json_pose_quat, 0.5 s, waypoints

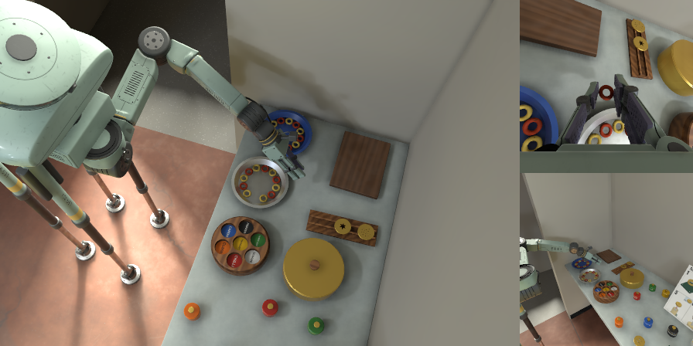R 732 255 77, 70 -10 -70, 14 -95 28, 26. Base. Camera 883 -435 1473, -17 41 -90, 92 39 1
{"arm": {"position": [0.732, 0.255, 0.077], "rotation": [0.106, 0.914, 0.122, 0.371], "gripper": 0.026}, "base": [0.000, 0.000, 0.000]}

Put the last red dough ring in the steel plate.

{"arm": {"position": [0.649, 0.170, 0.062], "rotation": [0.182, 0.920, -0.034, 0.344], "gripper": 0.025}, "base": [-0.001, 0.000, 0.000]}
